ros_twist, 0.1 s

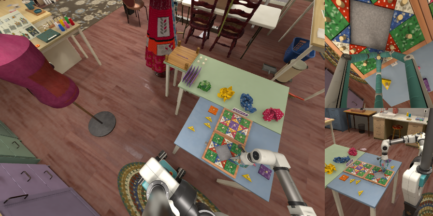R 493 -323 46, 0 0 -100, 59 -80 0, 9, tips 0 -11 199, 9 5 198, -9 5 198. Base. Camera 85 33 1039, 33 32 -89, 68 -73 -1

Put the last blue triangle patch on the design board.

twist: {linear: {x: 0.000, y: 0.000, z: 0.000}, angular: {x: 0.00, y: 0.00, z: 0.00}}
gripper: {position: 0.000}
thumb: {thumb_x: 0.000, thumb_y: 0.000, thumb_z: 0.000}
index: {index_x: 0.000, index_y: 0.000, index_z: 0.000}
middle: {middle_x: 0.000, middle_y: 0.000, middle_z: 0.000}
cmd_vel: {linear: {x: 0.000, y: 0.000}, angular: {z: 0.00}}
